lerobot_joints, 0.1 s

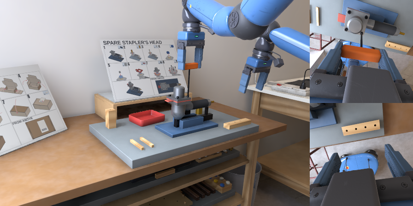R joints -7 9 103 -2 -101 8, 524 -169 203, 20 0 -98, -3 -100 0, 94. L joints -16 42 67 0 -108 19, 642 55 290, 1 -1 -100, 6 -100 1, 75. Torso joints 845. Base. Camera -102 741 419, 79 -56 -27, -58 -82 2
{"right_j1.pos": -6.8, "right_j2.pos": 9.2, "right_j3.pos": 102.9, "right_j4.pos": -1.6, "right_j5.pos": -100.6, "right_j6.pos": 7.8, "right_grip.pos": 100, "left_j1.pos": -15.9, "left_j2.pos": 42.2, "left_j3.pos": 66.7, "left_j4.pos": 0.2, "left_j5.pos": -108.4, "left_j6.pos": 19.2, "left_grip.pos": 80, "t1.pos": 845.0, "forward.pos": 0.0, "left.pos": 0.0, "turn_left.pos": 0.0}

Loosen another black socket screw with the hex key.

{"right_j1.pos": -6.8, "right_j2.pos": 9.2, "right_j3.pos": 102.8, "right_j4.pos": -1.6, "right_j5.pos": -100.7, "right_j6.pos": 7.8, "right_grip.pos": 100, "left_j1.pos": -16.1, "left_j2.pos": 42.5, "left_j3.pos": 65.9, "left_j4.pos": -0.2, "left_j5.pos": -108.5, "left_j6.pos": 45.7, "left_grip.pos": 70, "t1.pos": 844.9, "forward.pos": 0.0, "left.pos": 0.0, "turn_left.pos": 0.0}
